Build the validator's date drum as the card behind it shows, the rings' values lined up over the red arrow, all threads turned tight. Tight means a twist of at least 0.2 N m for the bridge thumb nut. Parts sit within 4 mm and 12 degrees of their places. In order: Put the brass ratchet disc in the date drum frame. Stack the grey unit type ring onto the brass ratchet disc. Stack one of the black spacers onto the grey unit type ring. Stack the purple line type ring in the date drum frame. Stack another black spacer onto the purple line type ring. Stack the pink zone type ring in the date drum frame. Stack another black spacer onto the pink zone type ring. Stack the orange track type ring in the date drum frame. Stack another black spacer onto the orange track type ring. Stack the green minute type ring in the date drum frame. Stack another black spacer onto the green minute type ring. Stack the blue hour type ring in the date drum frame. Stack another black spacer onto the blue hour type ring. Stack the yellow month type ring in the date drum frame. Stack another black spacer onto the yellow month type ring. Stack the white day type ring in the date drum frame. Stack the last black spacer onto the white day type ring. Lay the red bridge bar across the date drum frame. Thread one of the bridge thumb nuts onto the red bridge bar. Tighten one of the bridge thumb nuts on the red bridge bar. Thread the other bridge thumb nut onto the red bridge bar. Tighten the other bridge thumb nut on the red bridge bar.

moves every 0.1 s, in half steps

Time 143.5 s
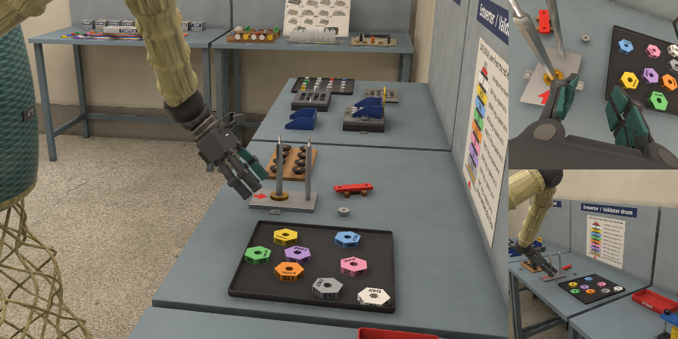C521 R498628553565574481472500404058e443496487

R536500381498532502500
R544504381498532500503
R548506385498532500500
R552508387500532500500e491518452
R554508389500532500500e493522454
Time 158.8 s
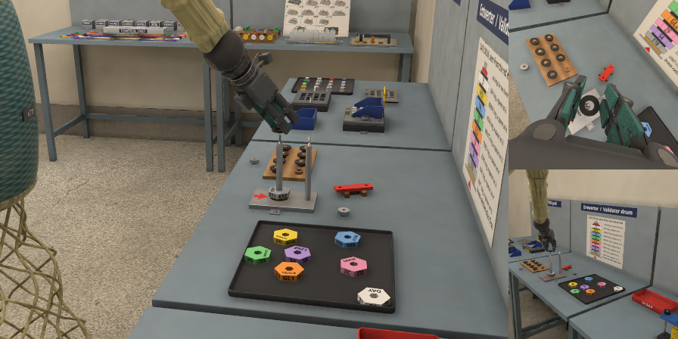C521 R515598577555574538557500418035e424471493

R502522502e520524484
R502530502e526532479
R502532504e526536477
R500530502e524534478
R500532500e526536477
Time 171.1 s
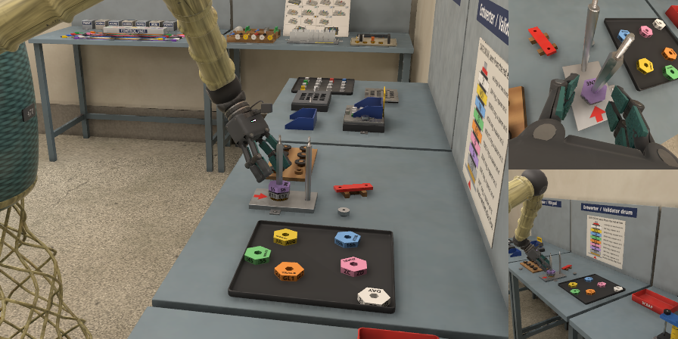C521 R508629583550574455433500426054e453505524

R480494592500518500490e504522578
R494504608500522502500e506538598
R504508612500522500500e506550602
R512506606500516500500e504552592
R518508592500510500500e500548578
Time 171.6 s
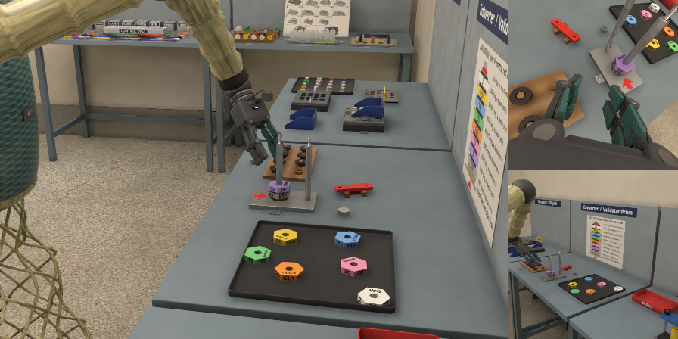C521 R508630611540574447421499439048e454515548

R521508572502508500500e499542560
R517510550500506498500e507548534
R511506528500504498500e512542510
R506504512e510528496
Re506512494
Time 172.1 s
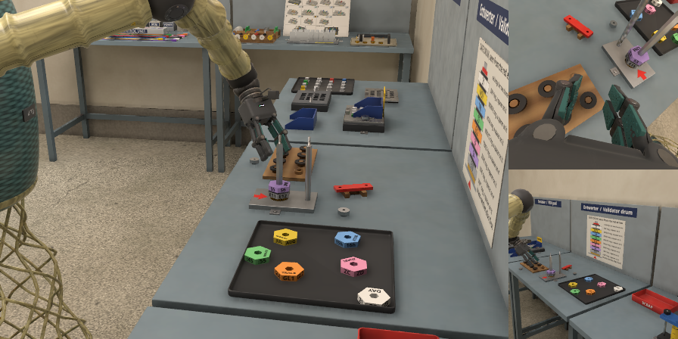C521 R512631621538574445418500443048e455526557

hold
hold
hold
R506506492
R510512488
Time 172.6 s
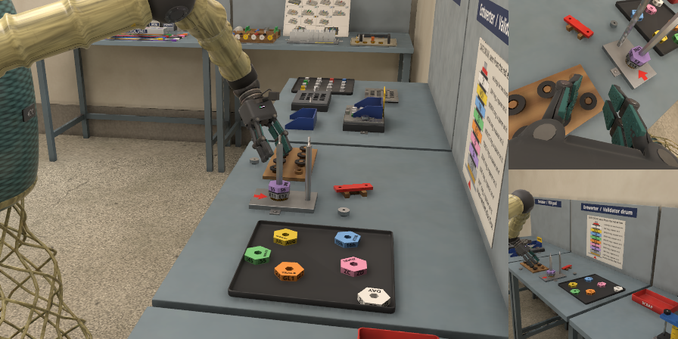C521 R512632620538574445418500443048e456527556

R510518488
R508520490
R506518494
R502516498
R500512500
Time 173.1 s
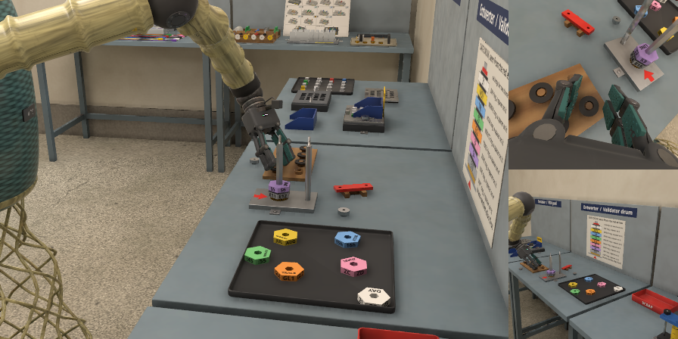C521 R514637618538574445418500443048e456530556

hold
R498502500
R498500500500500500479
hold
hold
R500500500
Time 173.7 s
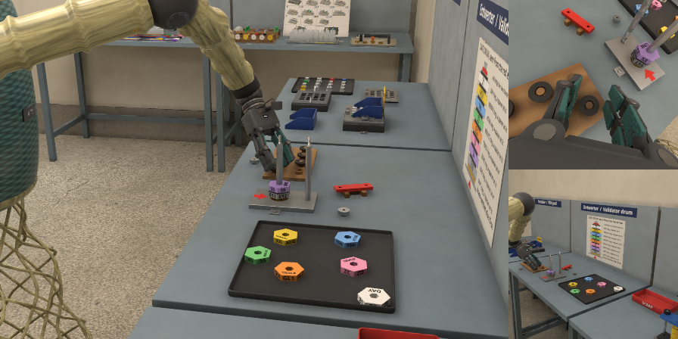C521 R514638618538574445418500443048e456530556

hold
hold
hold
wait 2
R500500500500500500490
hold
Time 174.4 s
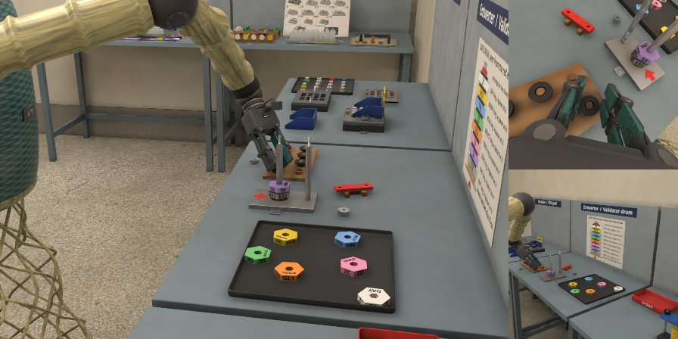C521 R514638618538574445418500443035e456530556

hold
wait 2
R500492500e502500494
R500480500e500492490
R500454494e496472484
R500428486e491450474
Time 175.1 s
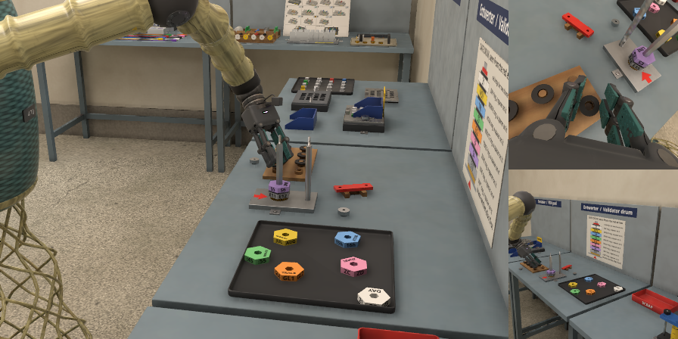C521 R514633618539574445418500443035e456527554

R501410466e491436456
R501406446e489428440
R501408430e487426426
R500414418e484430418
R500424412e482438414
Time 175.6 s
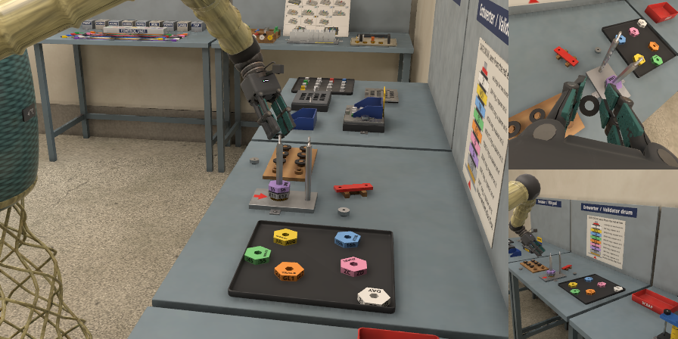C521 R514609603539574446418501442035e453508537

R500432408e480444414
R502448406e480454416
R502466410e482466422
R501484428e489480440
R499496448e493488458
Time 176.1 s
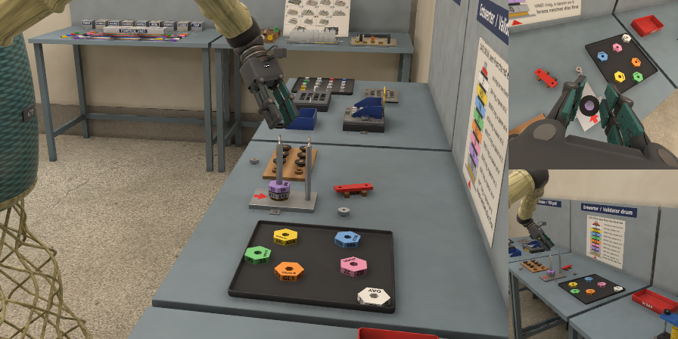C521 R514597579539575446418500442035e448497515

R499502470e496496476
R502502486
hold
hold
hold
hold
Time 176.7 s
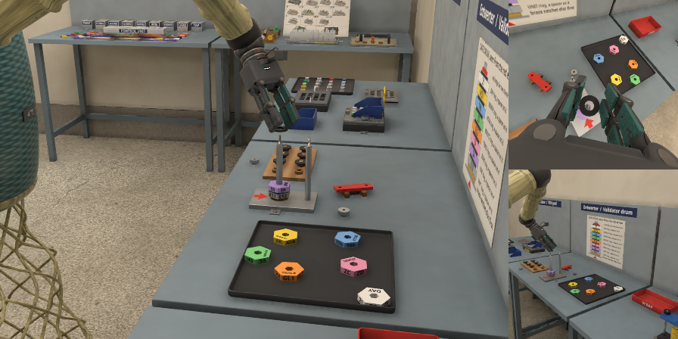C521 R514597575538574445418500443035e448497512

R498506500
R498514500
R498526500
R498532500
R500534500e512520502
